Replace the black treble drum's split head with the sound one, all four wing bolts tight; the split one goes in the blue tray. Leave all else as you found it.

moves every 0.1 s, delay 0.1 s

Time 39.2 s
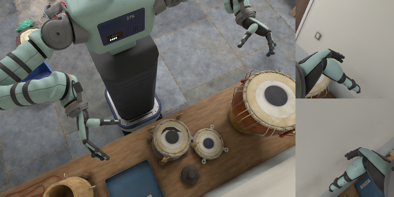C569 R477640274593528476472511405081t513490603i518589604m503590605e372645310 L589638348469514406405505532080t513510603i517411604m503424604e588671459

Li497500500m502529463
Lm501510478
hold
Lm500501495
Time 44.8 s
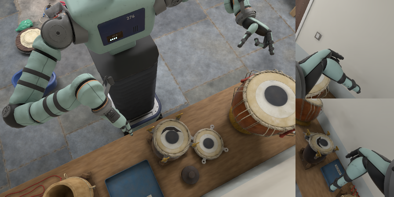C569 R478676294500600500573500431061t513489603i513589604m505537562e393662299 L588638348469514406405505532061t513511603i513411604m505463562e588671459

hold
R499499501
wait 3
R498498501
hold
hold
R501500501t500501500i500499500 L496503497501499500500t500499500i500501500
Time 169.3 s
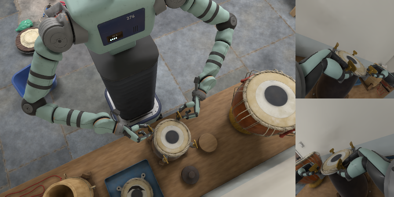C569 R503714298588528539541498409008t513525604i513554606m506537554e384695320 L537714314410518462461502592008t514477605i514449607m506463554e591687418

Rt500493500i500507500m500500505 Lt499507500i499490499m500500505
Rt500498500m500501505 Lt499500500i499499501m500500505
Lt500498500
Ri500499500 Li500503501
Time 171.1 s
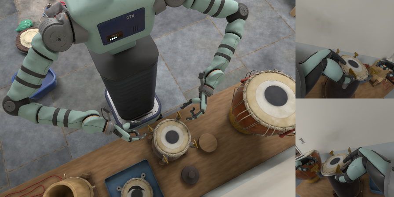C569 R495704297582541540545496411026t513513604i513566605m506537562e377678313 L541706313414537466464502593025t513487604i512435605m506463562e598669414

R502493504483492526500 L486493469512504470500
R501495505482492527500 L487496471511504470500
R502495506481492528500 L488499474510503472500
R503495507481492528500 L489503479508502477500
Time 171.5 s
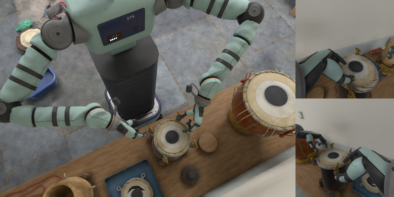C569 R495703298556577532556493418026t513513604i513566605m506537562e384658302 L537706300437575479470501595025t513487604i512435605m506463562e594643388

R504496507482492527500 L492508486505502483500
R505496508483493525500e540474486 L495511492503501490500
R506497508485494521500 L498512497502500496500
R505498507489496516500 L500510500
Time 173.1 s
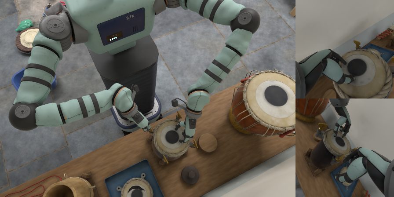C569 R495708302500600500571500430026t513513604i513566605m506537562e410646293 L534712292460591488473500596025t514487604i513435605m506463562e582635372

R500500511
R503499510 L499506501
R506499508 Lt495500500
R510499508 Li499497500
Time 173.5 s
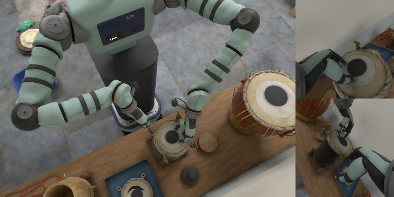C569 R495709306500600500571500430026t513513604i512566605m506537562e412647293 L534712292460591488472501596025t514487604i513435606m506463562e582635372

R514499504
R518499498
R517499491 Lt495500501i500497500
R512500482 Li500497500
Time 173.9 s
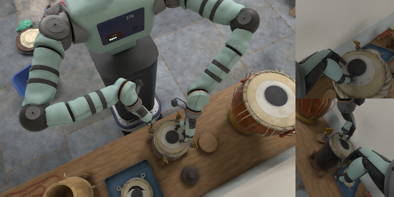C569 R501709307500600500571500430025t513513604i512563605m506537562e418647293 L534712292460591488473500596025t513487604i512435605m506463562e582635371

R502500480i501504500 Lt494501500
R490499482i500505500
R483499489i500505500
R479500500
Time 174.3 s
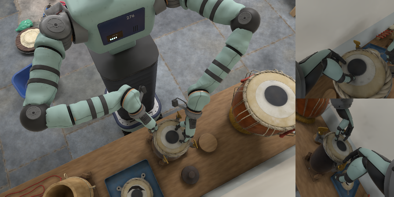C569 R502709300500600500571500430025t513513604i514564605m506537562e416648293 L534712292459591489473500596025t514486605i513434605m506463562e582634371

R480500510i499501500 Lt493501499
R487499517i498498500 Lt493501499
R497499520i499495500e505498499 Li500498500
R508500518i500492500e516498498 Lt493501499
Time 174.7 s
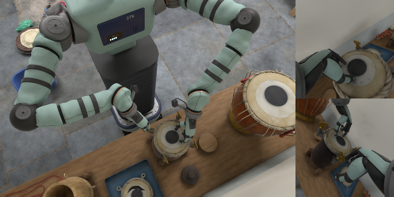C569 R495709303500600500571499430030t513513604i512573605m506537562e410647293 L534712292460591489472500596026t514487605i512434605m506463562e582635371

R517499511i501492500
R521499503i501493500 Lt493501500
R520499492i501497501 Lt493501500
R514500483i501501501
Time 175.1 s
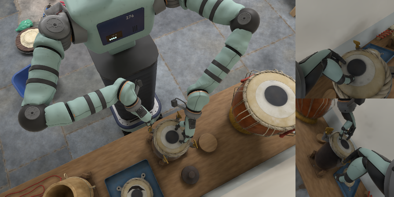C569 R500709307500600500571500430025t513513604i512562605m506537562e418647293 L534712292460591489472500596026t513487604i512433605m506463562e582635371

R504500480i501504501
R493500481i500506500 Li500500501
R484499488i500507500
R479499498500500500500i499507500 Li500501500
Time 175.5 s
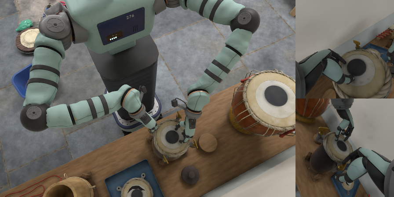C569 R502709300500600500571500430023t513513604i514561605m506537562e417647293 L534712292459591489472500596026t513487604i513433605m506463562e582635371

R480500508i499503500
R485500516
R495499520i499495500
R507499519i500493500 Li499500500
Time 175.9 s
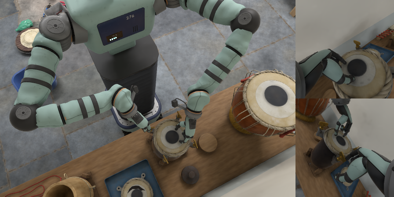C569 R495709303500600500572500430030t513513604i513573605m506537562e410647293 L534712292459591489472500596026t513488604i513434605m506463562e582634371

R516499513i500492500
R521499504i501494500 Lt493500500
R520499493i501497500
R515500485i501500500
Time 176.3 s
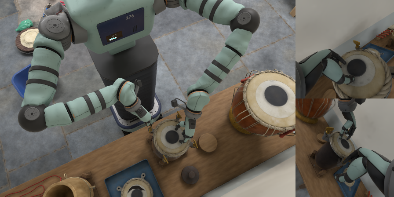C569 R500709307500600500571500430025t513513604i512563605m506537562e417648293 L534712292460591489473500596026t512487604i512434605m506463562e582634371

R506500481i501503500
R495500481i500505500
R486499486i500506500 Lt493502500i500502500
R479499495i499507500
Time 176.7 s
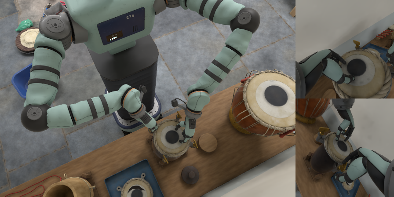C569 R502710301500600500572500430023t513513604i514560605m506537562e417648293 L534712292459591489473499596025t512486604i512433605m506463562e582634371

R479500506i499504500 Lt493502500
R484500516e492497501
R494499520i499496500
R505499520i499493500
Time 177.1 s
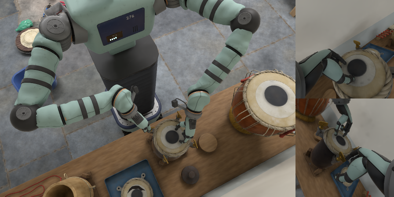C569 R495710301500600500572500430029t513513604i513572605m506537562e410647293 L534712292459591489473499596026t513487605i513435605m506463562e582634371

R514499514i500492500
R521499506i501494500
R521499495i502497501 Lt494501500
R516499485
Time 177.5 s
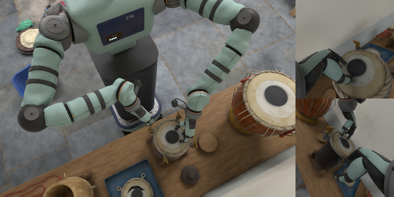C569 R498710308500600500571500430026t513513604i511564605m506537562e417648293 L534712292460591489473499596025t512487605i512435605m506463562e582634371

R507500481i501502501 Li501501500
R496500481i500505500
R487500486i500506500 Lt493502499
R480500494i499507500
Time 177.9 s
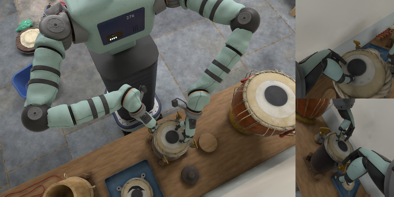C569 R503710301500600500572500430023t513513604i514560605m506537562e417648293 L534712292459591489473499596025t513486605i513435605m506463562e582634371

R479499504 Lt493502499
R483499514i498500500 Li499499501
R492500519i499497500 Lt492501500
R504499518i499494500
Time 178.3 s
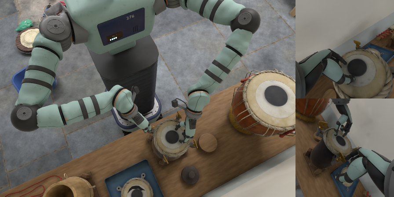C569 R495710302500600500572500430029t513513604i513572605m506537562e410648293 L534712292460591489472500596026t513488604i513436605m506463562e582634371

R509499513i501492500
R507499506i502492500 Li500498500
R503498500i502494500
R499497497i502495500 Lt494501499i499497499
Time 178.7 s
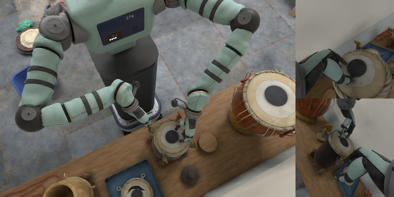C569 R496710307500600500571500429027t513513604i511567605m506537562e413649293 L534712292460591489473500596025t512487605i513436606m506463562e582634371

R498491497
R499483499i501500500 Lt495501500
R503483495i500503500
R510490487
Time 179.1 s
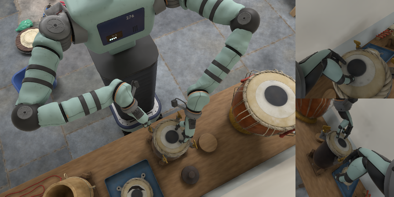C569 R496706306500600500571500430025t513513604i513562605m506537562e412646293 L534712292459591489473499596025t512487604i513434605m506463562e582634371

R517495476e508495499
R524497465 Li500499501
R528496460 Lt495502500
R528496460
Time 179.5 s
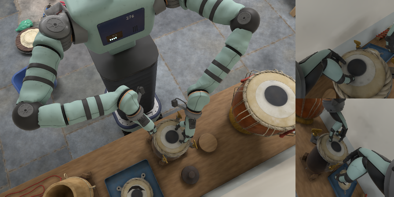C569 R503703295500600500572501430026t513513604i513565605m506537562e415644293 L534712292459591489473499596025t512487604i512434605m506463562e582634371

R525497464
R521498469
R516499476
R511499483
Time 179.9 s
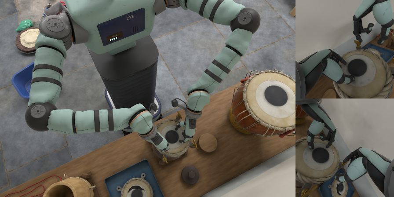C569 R514702279499600501572501430026t513513604i513565605m506537562e424645293 L534712292460591489473500596026t513487605i513435606m506463562e582635371

R507499490 Li500498500
hold
hold
R500500500
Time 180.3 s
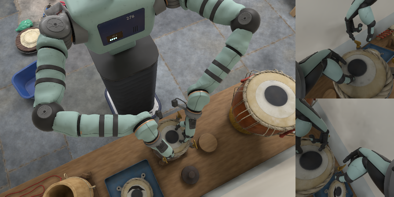C569 R517702274500600500572501430026t513513604i513565605m506537562e427646293 L534712292460591489473500596026t513487605i513435606m506463562e582635371

hold
R500504500
R499512501 Li499498500
R499515500
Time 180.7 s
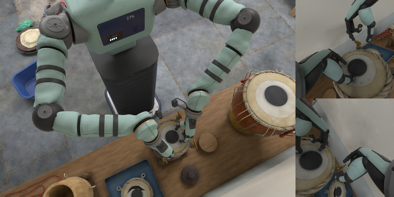C569 R517703274500600500571500430026t513513604i513565605m506537562e427647293 L534712292460591489473500596026t513487605i513434605m506463562e582634371

R502512498
R503507494
R501503490
R498500490
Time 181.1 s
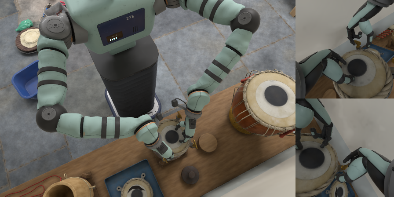C569 R518709273500600500571500430026t513513604i513565605m506537562e428650293 L534712292460591489473500596026t513487604i513434605m506463562e582634371

R495499491
R493499493
R490499494
R486499498
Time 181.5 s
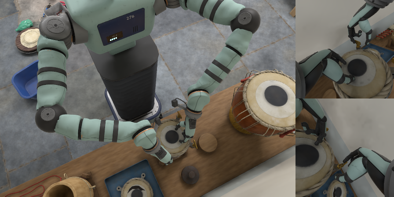C569 R516709269500600500572500430026t513513604i513565605m506537562e426651293 L534712292459591489473500596026t513487604i513434605m506463562e582634371

R482499504 Lt494501499
R483499511e484495500
R490500519i499495499e492495500
R501500520i500494499
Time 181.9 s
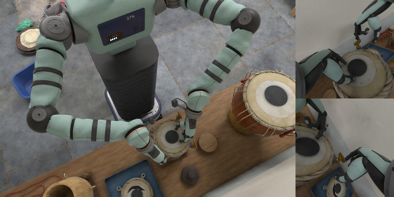C569 R510709270500600500572500430028t513513604i513570605m506537562e420650293 L534712292459591489473500596026t513487604i513435605m506463562e582635371

R512499516i500493500 Lt494500500
R519499507i501496500 Li500498500
R522499497
R518499488
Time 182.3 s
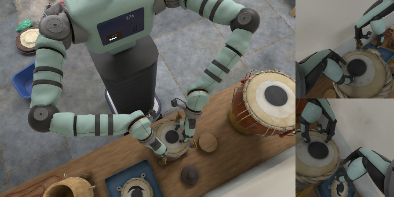C569 R513709277500600500571500430025t513513604i512562605m506537562e424649293 L534712292460591488472500596026t512487604i512434605m506463562e582635371

R510500481i501503501
R499500481i500505501
R489500484i500507501
R482500491i499507501 Li500499500
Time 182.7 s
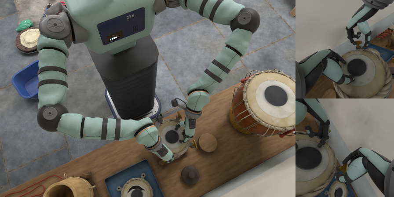C569 R517709271500600500572500430023t513513604i514560605m506537562e428650293 L534712292459591489473500596026t513487604i513434605m506463562e582635371

R478499501
R481499511
R488500518 Lt493501501i499499501
R499500520i499494499
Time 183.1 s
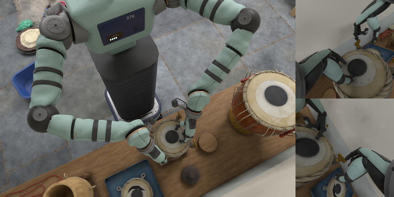C569 R510709271500600500572500430029t513513604i513572606m506537562e420650293 L534712292459591489473499596026t513487604i513434605m506463562e582634371

R510500518i500492499
R518499510i501492499
R522499500i502495500 Li500499500
R519500490 Lt495501499
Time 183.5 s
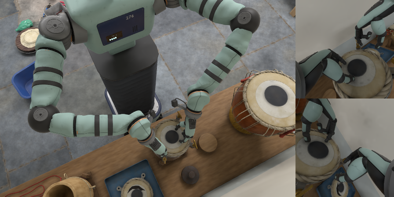C569 R513709277500600500571500430025t513513604i511564605m506537562e423650293 L534712292460591489473499596025t512486605i512434606m506463562e582634371

R511500482i501502501 Lt495502499
R500500480i500504501 Li500500499
R490500483i500506501
R483499490i500506500e485496499
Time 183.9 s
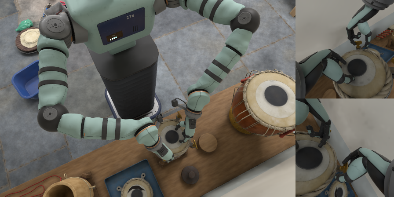C569 R518709271500600500572500430023t513513604i514560605m506537562e428651293 L534712292459591489473500596025t513487605i513434605m506463562e582634371

R478499499i499506500
R480500509i498502500
R487500518
R497500520i499495500
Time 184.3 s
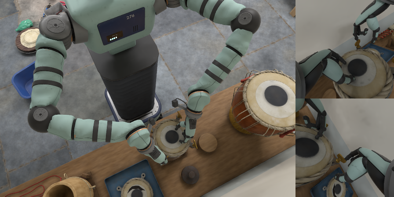C569 R510709270500600500572500430029t513513604i513572605m506537562e421650293 L534712292459591489473499596026t513487604i513434605m506463562e582634371

R508500518i500492500 Li500500501
R517499512i501492500
R522499502i502494500 Li500500501
R519499491
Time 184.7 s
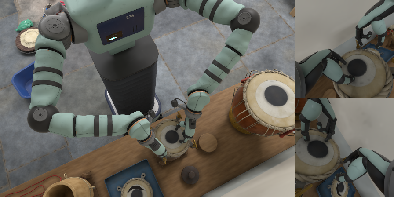C569 R512710277500600500571500430026t513513604i511565605m506537562e423650293 L534712292460591489473499596026t512487604i513434605m506463562e582634371

R512499483i502501500
R503500480i501503500
R492500482i500505500
R484500489i499506500
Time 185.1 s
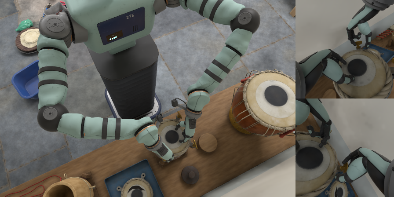C569 R518710271500600500572500430023t513513604i514560605m506537562e428651294 L534712292460591488473500596026t513487604i513434606m506463562e582635371

R479500498i499506500 Li499500500
R479499507i498503500
R485499516
R496499520i499495500 Lt495500500
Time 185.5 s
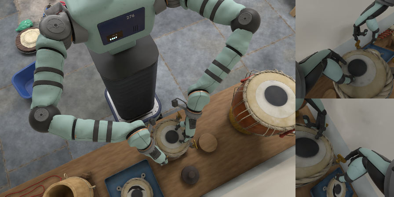C569 R511710270500600500572500430029t513513604i513572605m506537562e421651293 L534712292459591488473500596026t513488604i513435606m506463562e582635371

R507500519i500493500
R516499513i501492500e516498500
R521499504i502494500 Li500499499
R520499493i502497501
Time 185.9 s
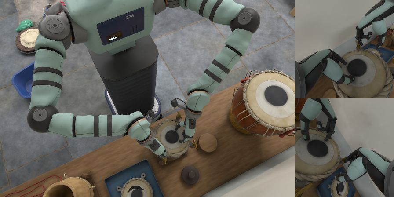C569 R512710277500600500571500430026t513513604i511565605m506537562e422650293 L534712292460591489473500596026t512487604i512435606m506463562e582634371

R514499483
R504500481i501503501
R493500483i500505500
R488500489i499506500 Li500500501
